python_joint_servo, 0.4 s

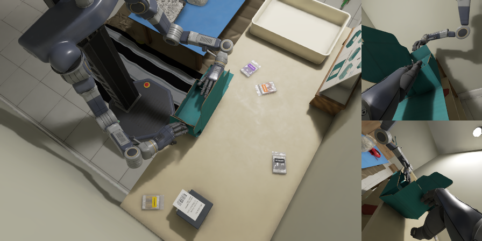R joints 32 30 -15 82 81 -93 -90, 524 -171 103, 41 50 -76, 1 83 55, 70, tips 15 4 124, 21 89 125, 4 89 125, -12 90 122, -28 92 108. L joints 37 29 -28 64 85 -94 -82, 484 133 5, -1 -58 -82, -24 79 -56, 28, tips 56 -104 74, 26 -141 100, 4 -153 102, -17 -145 98, -40 -122 86. Torso joints 533. Base. Camera 795 -418 1194, -26 26 -93, 83 56 -7
right.servo_j([0.566, 0.519, -0.261, 1.429, 1.412, -1.616, -1.568])
right.gripper.move(0.070)
right.move_thumb(0.015, 0.004, 0.124)
right.move_index(0.021, 0.089, 0.125)
right.move_middle(0.004, 0.089, 0.125)
right.move_ring(-0.012, 0.090, 0.122)
right.move_little(-0.028, 0.092, 0.108)
left.servo_j([0.650, 0.506, -0.488, 1.119, 1.490, -1.635, -1.431])
left.gripper.move(0.028)
left.move_thumb(0.056, -0.104, 0.074)
left.move_index(0.026, -0.141, 0.100)
left.move_middle(0.004, -0.153, 0.102)
left.move_ring(-0.017, -0.145, 0.098)
left.move_little(-0.040, -0.122, 0.086)
torso.move(0.533)
base.move(0.000, 0.000, 0.000)

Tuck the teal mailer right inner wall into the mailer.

right.servo_j([0.454, 0.513, -0.253, 1.289, 1.564, -1.591, -1.637])
right.gripper.move(0.067)
right.move_thumb(0.015, 0.007, 0.124)
right.move_index(0.021, 0.087, 0.125)
right.move_middle(0.004, 0.087, 0.125)
right.move_ring(-0.012, 0.089, 0.121)
right.move_little(-0.028, 0.090, 0.109)
left.servo_j([0.640, 0.506, -0.493, 1.080, 1.479, -1.631, -1.426])
left.gripper.move(0.030)
left.move_thumb(0.057, -0.103, 0.076)
left.move_index(0.026, -0.143, 0.097)
left.move_little(-0.040, -0.116, 0.093)
torso.move(0.532)
